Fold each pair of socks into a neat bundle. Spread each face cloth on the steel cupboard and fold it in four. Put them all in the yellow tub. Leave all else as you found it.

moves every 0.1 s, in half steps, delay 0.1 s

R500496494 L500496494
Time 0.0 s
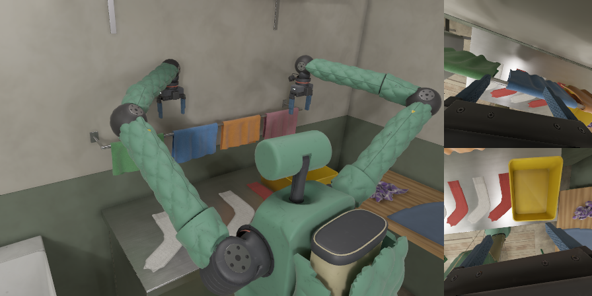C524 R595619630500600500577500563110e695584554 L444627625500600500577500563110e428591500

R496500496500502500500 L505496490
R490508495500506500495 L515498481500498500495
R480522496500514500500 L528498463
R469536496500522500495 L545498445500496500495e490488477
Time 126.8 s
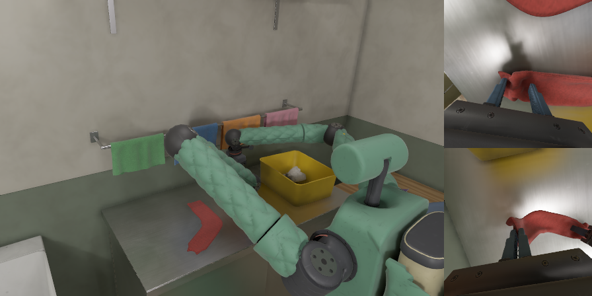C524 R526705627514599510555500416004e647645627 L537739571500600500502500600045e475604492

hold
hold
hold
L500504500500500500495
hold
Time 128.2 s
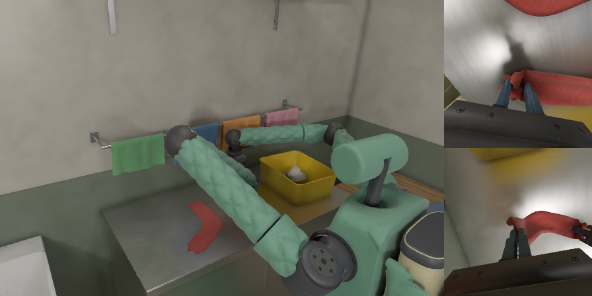C524 R526705627514599510555500416004e647645627 L537739572500600500502500600026e475605492

hold
L501504499500500500495
L500506500
hold
L501504499
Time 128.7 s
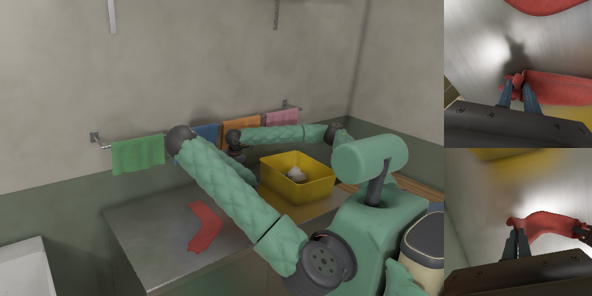C524 R526705627514599510555500416004e647645627 L537739572500600500502500600022e475605492

L501504499500500500496
hold
hold
hold
L501504499501500501494
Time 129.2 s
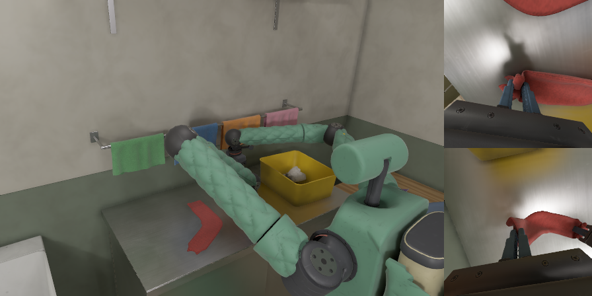C524 R526705627514599510555500416004e647645627 L537739572500600500502500600018e475605492

hold
L501504499500500500500
hold
L501504499500500500494
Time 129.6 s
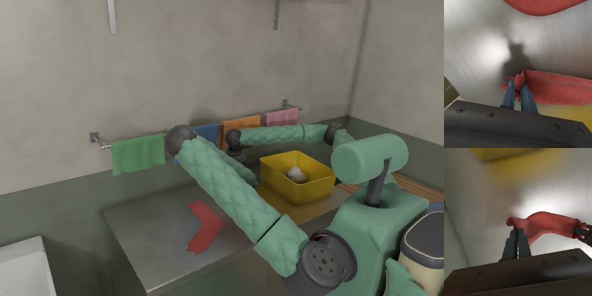C524 R526705627514599510555500416004e647645627 L537739573500600500502500600012e476605492

L500504500500500500494
L501504501
hold
hold
hold
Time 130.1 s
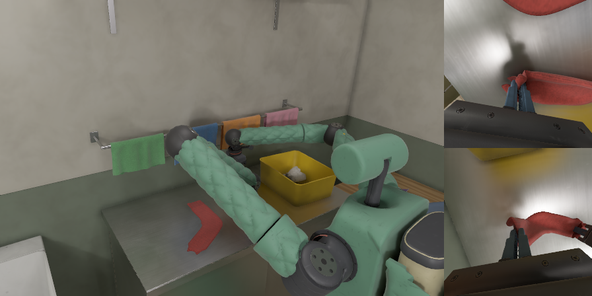C524 R526705627514599510555500416004e647645627 L537739573500600499502501600005e476605493

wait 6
L500500500
L500494500
L501482499503500500500
R500502494 L500468497
L500456497
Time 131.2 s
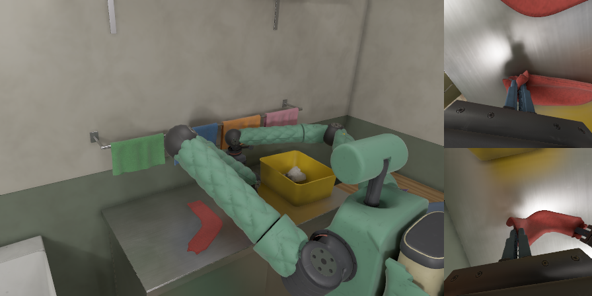C524 R526705627514599510555500416004e647645627 L537737573500600500502500600005e475605492

L500452494
L497450494503502500500e488506490
R500502497 L495448494503506500500e488504490
L493448493501510501500
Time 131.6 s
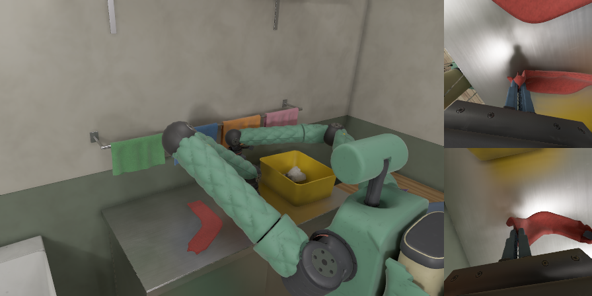C524 R526705627514599510555500416004e647645627 L537726572500600501504499600003e474599485

R499500496 L493450490500510500495
L493452487500510500500
L492450486501512501500
R499500496 L489460483500514500500
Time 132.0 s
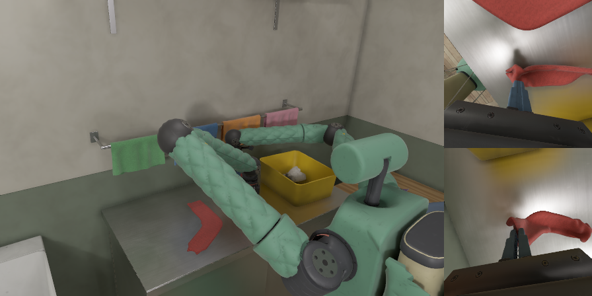C524 R526706627514599510555500416004e647645627 L536717570500600501511499599000e473596480

L492472486500510500500e483522497
L496488493e491522511
hold
R500500497
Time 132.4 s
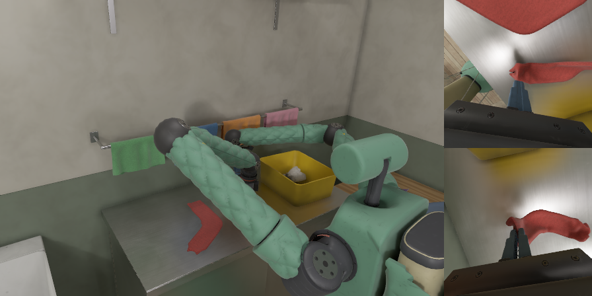C524 R526705627514599510555500416004e647645627 L534712568500600501517499599000e471593475

R502500496 L499502496
hold
L500500494500504500510
R499500496 L501500499500510500508
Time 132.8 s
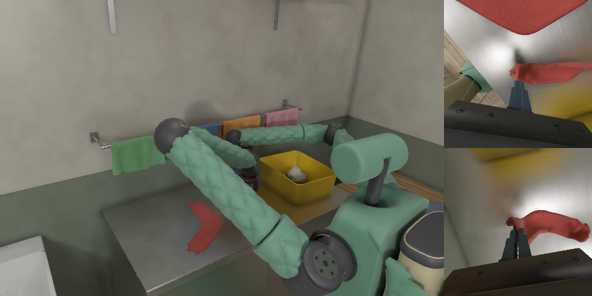C524 R526706627514599510555500416004e647645627 L534712568500600501517499599000e471594475

L503504500500520500517
L503506503500528500500
L503508503500532500522
L504508502500534500500e486546526
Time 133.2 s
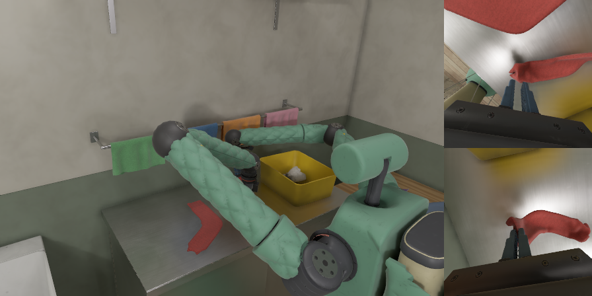C524 R526706627514599510555500416004e647645627 L534713569500600500536500593028e469597476

L504510502500534500511e488544528
L506510503500534500500
L506512503500534500511
L504514502500534500500
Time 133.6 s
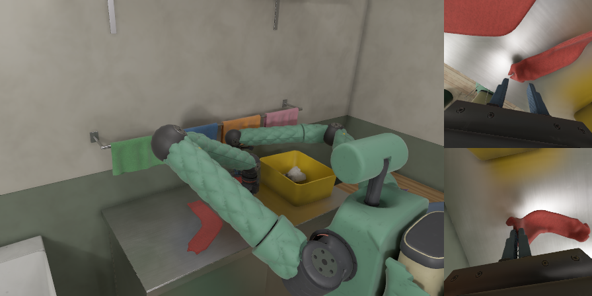C524 R526706627514599510555500416004e647645627 L535715570500600500555500583049e468600477

L504514502500534500511
L503512503500534500500
L503514503500534500511e489546526
L504516502500532500500e492544527
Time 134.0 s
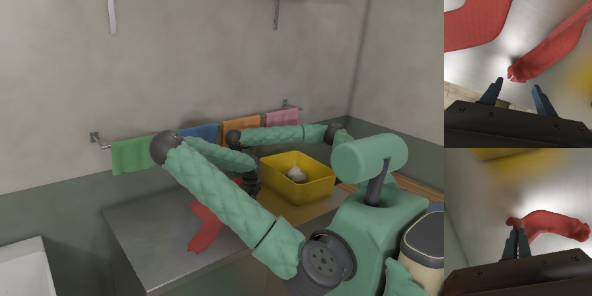C524 R526706627514599510555500416004e647645627 L535718571500600500575500567071e466605479

L504516502501534501509e491546525
L504516502500534500500e488550525
L503516503500532500504e488550525
L504518504500534500500e491548525
